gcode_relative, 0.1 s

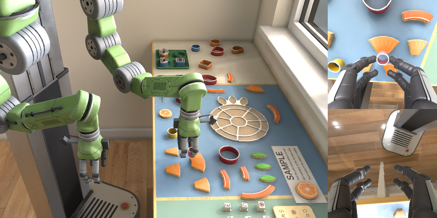R 240 -182 68, 0 0 -100, -33 95 0, 53, tips 18 -34 146, 18 35 146, -18 35 146, -18 -35 147. L 474 22 67, 1 -1 -100, 47 -88 1, 25, tips 18 21 146, 18 -20 146, -18 -18 146, -18 20 145. Base. Camera 684 -743 825, -29 75 -60, 93 37 2

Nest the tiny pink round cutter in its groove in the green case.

T1 G91 G1 X-0.2 Y0.3 Z0.1 A0.0 B0.0 C0.0 S53.5
T2 G91 G1 X-0.6 Y29.8 Z0.0 A-0.1 B0.0 C3.2 S21.1
